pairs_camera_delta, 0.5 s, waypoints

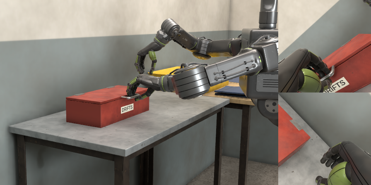R 31 -94 1833, -1 99 17, -95 -6 30, 30, tips 15 24 124, 21 69 126, 4 69 125, -12 70 122, -28 72 109. L -15 14 1589, -59 68 44, 64 72 -25, 9, tips 15 -35 124, 21 -59 125, 4 -59 125, -13 -59 121, -28 -62 109. Base. Camera 383, 1 -98 -18

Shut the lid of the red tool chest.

R: position x=+0 y=+0 z=+0 rotation rx=+0.0 ry=+0.6 rz=-0.1 grip=-1 thumb thumb_x=+0 thumb_y=-1 thumb_z=+0 index index_x=+0 index_y=+0 index_z=+0 middle middle_x=+0 middle_y=+0 middle_z=+0 ring ring_x=+0 ring_y=+0 ring_z=+0 little little_x=+0 little_y=+0 little_z=+0 | L: position x=+0 y=+1 z=+0 grip=+31 thumb thumb_x=+0 thumb_y=+18 thumb_z=+0 index index_x=+0 index_y=-18 index_z=+0 middle middle_x=+0 middle_y=-16 middle_z=+0 ring ring_x=+0 ring_y=-17 ring_z=+0 little little_x=-2 little_y=-17 little_z=+0 | base forward=+0 left=+0 turn_left=+0.0
